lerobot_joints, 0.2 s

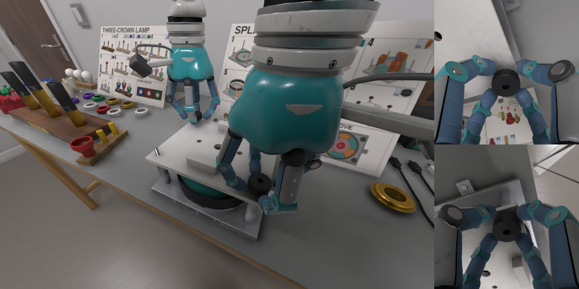R joints 88 31 -87 125 -97 78 -160, 273 -53 105, 0 0 -100, -4 100 0, 33, tips 0 -23 123, 23 0 123, 0 23 123, -23 0 123. L joints 108 26 -112 87 -65 56 159, 457 49 105, 0 0 -100, 1 100 0, 33, tips 0 23 123, 23 0 123, 0 -23 123, -23 0 123. Torso joints 495. Base. Head 0 38. Camera 163 0 251, 78 0 -62, 0 -100 0
{"right_j1.pos": 88.2, "right_j2.pos": 30.9, "right_j3.pos": -86.5, "right_j4.pos": 125.5, "right_j5.pos": -96.6, "right_j6.pos": 77.9, "right_j7.pos": -159.7, "right_grip.pos": 26, "right_thumb_x.pos": 0.0, "right_thumb_y.pos": -22.9, "right_thumb_z.pos": 123.0, "right_index_x.pos": 22.9, "right_index_y.pos": 0.0, "right_index_z.pos": 123.4, "right_middle_x.pos": 0.0, "right_middle_y.pos": 23.1, "right_middle_z.pos": 123.3, "right_ring_x.pos": -22.6, "right_ring_y.pos": 0.0, "right_ring_z.pos": 122.8, "left_j1.pos": 107.6, "left_j2.pos": 25.9, "left_j3.pos": -112.4, "left_j4.pos": 86.8, "left_j5.pos": -64.9, "left_j6.pos": 55.7, "left_j7.pos": 158.9, "left_grip.pos": 26, "left_thumb_x.pos": 0.0, "left_thumb_y.pos": 23.3, "left_thumb_z.pos": 123.3, "left_index_x.pos": 23.2, "left_index_y.pos": 0.0, "left_index_z.pos": 123.4, "left_middle_x.pos": 0.0, "left_middle_y.pos": -23.1, "left_middle_z.pos": 123.1, "left_ring_x.pos": -22.8, "left_ring_y.pos": 0.0, "left_ring_z.pos": 123.3, "t1.pos": 495.1, "forward.pos": 0.0, "left.pos": 0.0, "turn_left.pos": 0.0, "pan.pos": 0.1, "tilt.pos": 38.2}

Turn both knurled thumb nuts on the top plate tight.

{"right_j1.pos": 88.2, "right_j2.pos": 30.9, "right_j3.pos": -86.4, "right_j4.pos": 125.5, "right_j5.pos": -96.4, "right_j6.pos": 78.0, "right_j7.pos": -159.3, "right_grip.pos": 18, "right_thumb_x.pos": 0.0, "right_thumb_y.pos": -17.9, "right_thumb_z.pos": 123.0, "right_index_x.pos": 16.9, "right_index_y.pos": 0.0, "right_index_z.pos": 123.4, "right_middle_x.pos": 0.0, "right_middle_y.pos": 18.1, "right_middle_z.pos": 123.3, "right_ring_x.pos": -18.6, "right_ring_y.pos": 0.0, "right_ring_z.pos": 122.8, "left_j1.pos": 107.6, "left_j2.pos": 25.9, "left_j3.pos": -112.3, "left_j4.pos": 86.8, "left_j5.pos": -64.9, "left_j6.pos": 55.8, "left_j7.pos": 158.3, "left_grip.pos": 18, "left_thumb_x.pos": 0.0, "left_thumb_y.pos": 18.3, "left_thumb_z.pos": 123.3, "left_index_x.pos": 17.2, "left_index_y.pos": 0.0, "left_index_z.pos": 123.4, "left_middle_x.pos": 0.0, "left_middle_y.pos": -18.1, "left_middle_z.pos": 123.1, "left_ring_x.pos": -17.8, "left_ring_y.pos": 0.0, "left_ring_z.pos": 123.3, "t1.pos": 495.1, "forward.pos": -0.1, "left.pos": 0.0, "turn_left.pos": 0.0, "pan.pos": 0.1, "tilt.pos": 38.2}
